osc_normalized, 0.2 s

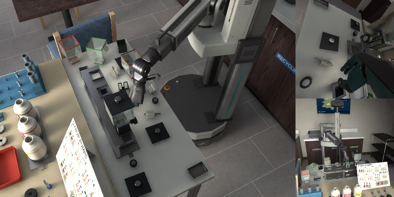R 474 374 131, -6 -40 -91, 35 85 -40, 19, tips 15 28 122, 23 62 123, 7 62 123, -8 32 79, -18 32 70. Base. Camera 566 1255 1322, -9 -59 -80, -99 16 -1

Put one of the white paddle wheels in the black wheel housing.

[-0.172, 0.144, -0.173, -0.082, 0.099, 0.216, 0.70, 0.000, 0.011, -0.003, 0.000, 0.000, 0.000, 0.000, 0.000, 0.000, 0.000, 0.000, 0.000, 0.000, 0.000, 0.000, 0.000, 0.000, 0.000]
